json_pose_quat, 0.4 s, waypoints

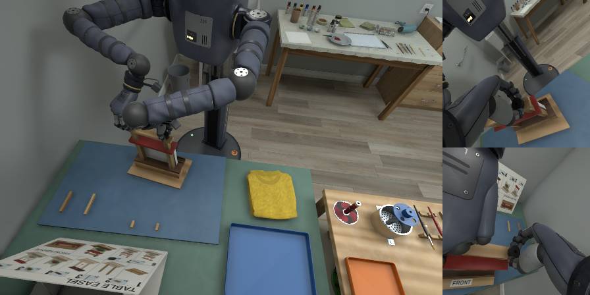R 538 -59 296, 0 0 -100, 98 -22 0, 21, tips 15 27 124, 24 62 126, 6 64 125, -10 43 56, -22 42 51. L 518 80 295, 0 0 -100, 97 25 0, 21, tips 14 -29 124, 23 -64 125, 5 -65 125, -10 -43 56, -22 -41 51. Base. Camera 920 458 922, -57 -22 -80, -43 90 6
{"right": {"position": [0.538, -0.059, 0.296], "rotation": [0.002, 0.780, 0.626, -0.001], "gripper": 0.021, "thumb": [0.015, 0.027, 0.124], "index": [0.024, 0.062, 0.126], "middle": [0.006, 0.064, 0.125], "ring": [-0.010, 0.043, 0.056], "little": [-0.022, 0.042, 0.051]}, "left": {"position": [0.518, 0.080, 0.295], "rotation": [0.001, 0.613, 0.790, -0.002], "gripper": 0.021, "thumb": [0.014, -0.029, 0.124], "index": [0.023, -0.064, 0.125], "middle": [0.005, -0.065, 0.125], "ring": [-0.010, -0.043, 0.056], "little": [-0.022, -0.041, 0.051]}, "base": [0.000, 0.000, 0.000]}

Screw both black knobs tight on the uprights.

{"right": {"position": [0.538, -0.059, 0.298], "rotation": [0.002, 0.765, 0.645, -0.002], "gripper": 0.028, "thumb": [0.015, 0.023, 0.125], "index": [0.024, 0.067, 0.126], "middle": [0.006, 0.068, 0.126]}, "left": {"rotation": [0.001, 0.592, 0.806, -0.002], "gripper": 0.027, "thumb": [0.014, -0.025, 0.124], "index": [0.024, -0.068, 0.125], "middle": [0.005, -0.069, 0.126], "ring": [-0.010, -0.044, 0.056], "little": [-0.021, -0.041, 0.051]}}
